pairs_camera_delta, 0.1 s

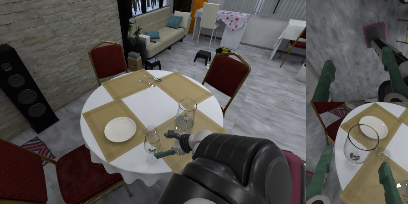R 44 195 696, -69 26 67, 43 -61 67, 100. L -346 269 -11, 0 74 67, 58 -55 60, 100. Camera 794, 0 -74 -67

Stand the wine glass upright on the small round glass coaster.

R: position x=-21 y=+7 z=+21 rotation rx=-0.1 ry=+0.1 rz=-0.1 | L: position x=-1 y=+0 z=+0
